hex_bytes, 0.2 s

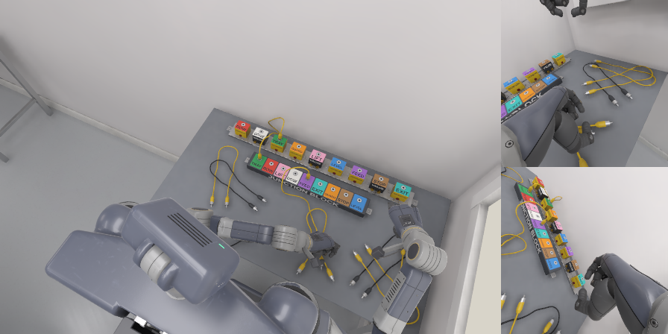R 408 1008 362, 23 95 21, -14 -18 97, 10, tips 18 29 106, 17 65 108, 6 44 74, -10 40 66, -22 39 60. L 218 1159 287, 23 91 -35, -83 0 -56, 10, tips 17 -29 106, 18 -65 108, 6 -44 74, -10 -40 66, -22 -39 60. Base. Camera 1236, -3 87 49, 100 3 0

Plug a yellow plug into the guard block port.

800800800800800800E438008008008008008008008008008008008008008008007FB8097FA800800800E49800800800800800800800800800800800800800800800800800800
